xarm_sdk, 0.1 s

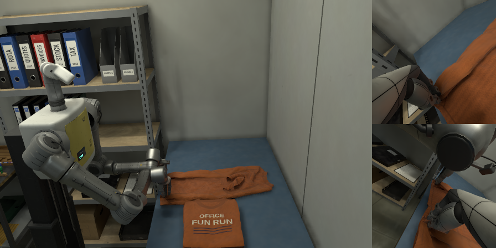R 408 246 38, 0 0 -100, 5 100 0, 0, tips 17 43 135, 26 54 136, 9 54 136, -11 52 132. L 378 434 38, 0 0 -100, -10 -99 0, 0, tips 17 -43 135, 25 -54 136, 8 -55 135, -11 -51 132. Base. Camera 736 -1157 1077, -11 91 -40, 99 9 -7
right.set_servo_cartesian([407.6, 245.9, 37.8, 180.0, 0.0, 177.2])
right.set_gripper_position(0)
right.move_thumb(17.1, 42.7, 135.2)
right.move_index(25.9, 53.7, 135.6)
right.move_middle(8.9, 54.4, 135.6)
right.move_ring(-11.2, 51.8, 131.7)
left.set_servo_cartesian([377.5, 434.3, 38.5, 179.9, 0.0, -5.8])
left.set_gripper_position(0)
left.move_thumb(17.2, -42.7, 134.8)
left.move_index(25.5, -54.0, 135.7)
left.move_middle(7.7, -54.7, 135.1)
left.move_ring(-11.1, -51.3, 131.5)
base.move(0.0, 0.0, 0.0)

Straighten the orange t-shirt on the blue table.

right.set_servo_cartesian([407.8, 247.4, 37.8, 180.0, 0.0, 177.2])
right.move_thumb(23.1, 86.4, 111.3)
right.move_index(18.7, 31.3, 124.6)
right.move_middle(5.3, 41.4, 128.7)
right.move_ring(-11.2, 51.9, 131.6)
left.set_servo_cartesian([377.8, 433.0, 38.3, 179.8, 0.0, -6.3])
left.set_gripper_position(2)
left.move_thumb(22.8, -84.0, 112.1)
left.move_index(18.4, -29.7, 123.6)
left.move_middle(5.6, -43.0, 128.5)
left.move_ring(-11.1, -52.0, 131.5)
base.move(-0.1, 0.0, 0.0)
